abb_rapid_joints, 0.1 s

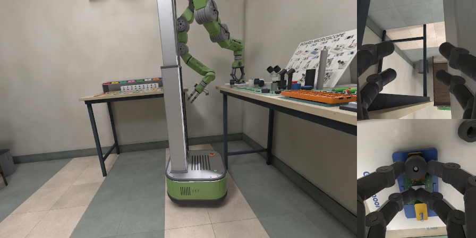R joints -54 21 25 40 148 104 -163, 380 216 868, 0 0 -100, 100 8 0, 21, tips 18 -19 147, 18 18 146, -18 5 146, -18 -7 146. L joints -9 -47 30 69 144 114 -125, -11 204 733, -67 7 -74, -10 -99 0, 49, tips 18 33 147, 18 -33 146, -18 -33 146, -18 33 146. Torso joints 838. Base. Camera 42 -1208 943, -12 96 -26, 99 10 -8
T_ROB_R: MoveAbsJ [-54.0,21.4,24.9,39.6,147.7,103.7,-163.4], vmax, fine, tool0;
T_ROB_R: g_MoveTo 21.4;
T_ROB_R: Set_thumb [18.4,-19.0,146.6];
T_ROB_R: Set_index [18.4,18.4,146.3];
T_ROB_R: Set_middle [-18.4,4.9,146.3];
T_ROB_R: Set_ring [-18.4,-7.2,146.3];
T_ROB_L: MoveAbsJ [-9.1,-47.2,29.8,68.8,144.2,114.4,-125.3], vmax, fine, tool0;
T_ROB_L: g_MoveTo 49.4;
T_ROB_L: Set_thumb [18.4,32.6,146.7];
T_ROB_L: Set_index [18.4,-32.7,146.5];
T_ROB_L: Set_middle [-18.4,-32.7,146.5];
T_ROB_L: Set_ring [-18.4,32.7,146.5];
Set_torso [837.9];
Set_base [0.0,0.0,0.0];

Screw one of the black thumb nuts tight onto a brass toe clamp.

T_ROB_R: MoveAbsJ [-53.9,21.4,25.0,39.7,147.7,103.8,-163.4], vmax, fine, tool0;
T_ROB_R: g_MoveTo 4.0;
T_ROB_R: Set_thumb [18.4,12.6,129.4];
T_ROB_R: Set_index [18.4,-24.2,120.1];
T_ROB_R: Set_middle [-18.4,-34.7,115.8];
T_ROB_R: Set_ring [-18.4,32.3,116.8];
T_ROB_L: g_MoveTo 49.8;
T_ROB_L: Set_thumb [18.4,32.6,146.8];
T_ROB_L: Set_index [18.4,-33.5,146.7];
T_ROB_L: Set_middle [-18.4,-33.5,146.7];
T_ROB_L: Set_ring [-18.4,32.2,146.7];
Set_base [-0.1,-0.1,0.0];
